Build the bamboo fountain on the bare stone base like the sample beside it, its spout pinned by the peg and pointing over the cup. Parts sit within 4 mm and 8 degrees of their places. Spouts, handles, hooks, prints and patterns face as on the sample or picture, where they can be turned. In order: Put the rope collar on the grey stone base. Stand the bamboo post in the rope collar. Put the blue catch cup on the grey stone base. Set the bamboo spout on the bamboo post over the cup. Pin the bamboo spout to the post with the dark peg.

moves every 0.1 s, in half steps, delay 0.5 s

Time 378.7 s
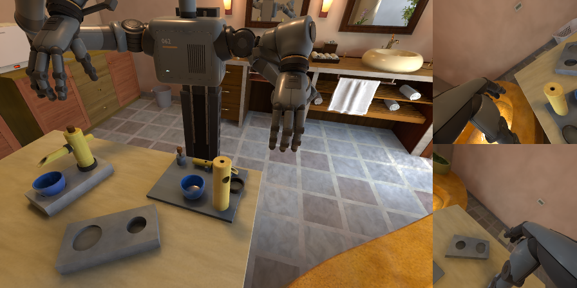C536 R421541366500600501483501402096t517487622i529606624m506607625r482607621e360528439 L539565357500600500517500599096t517513622i529394623m506393625r482393621e582574439

B493499579
B494500576
B494500571
B495500565
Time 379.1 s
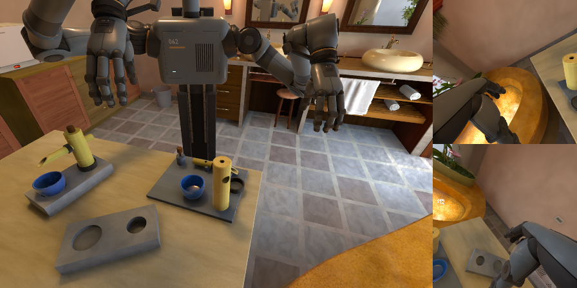C536 R456541359500600501508501400096t517487622i529606623m506607625r482607621e375528417 L572565380500600500492500600096t517513622i529394623m506393625r482393621e592574467

B495500557
R496500500 L498500499 B496500549
B497500539
B498500529
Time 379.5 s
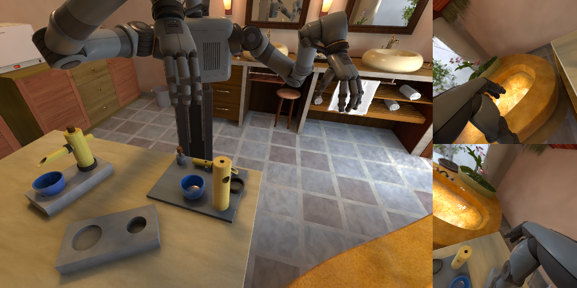C536 R485541360500600501528501404096t517487622i529606624m506607625r482607621e397528398 L594565405500600500471500596096t517513622i529394623m506393625r482393621e595574498

L498498496 B499500518
B499500508
R497500498 L498500496
hold
